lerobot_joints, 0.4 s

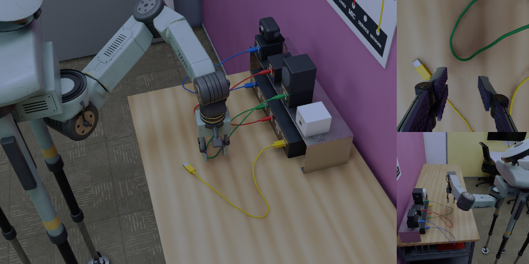R joints -40 111 78 122 68 94 13, 583 -139 73, 2 10 -99, 99 -11 1, 42. Torso joints 579. Base. Camera 388 -1043 1081, 12 69 -71, 97 -23 -6
{"j1.pos": -40.3, "j2.pos": 111.0, "j3.pos": 78.4, "j4.pos": 121.5, "j5.pos": 68.0, "j6.pos": 94.2, "j7.pos": 13.3, "grip.pos": 35, "t1.pos": 579.5, "forward.pos": 0.0, "left.pos": 0.0, "turn_left.pos": 0.0}

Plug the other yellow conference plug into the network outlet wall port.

{"j1.pos": -40.9, "j2.pos": 110.5, "j3.pos": 75.6, "j4.pos": 128.5, "j5.pos": 62.8, "j6.pos": 93.6, "j7.pos": -23.1, "grip.pos": 36, "t1.pos": 578.5, "forward.pos": 0.1, "left.pos": 0.0, "turn_left.pos": 0.0}
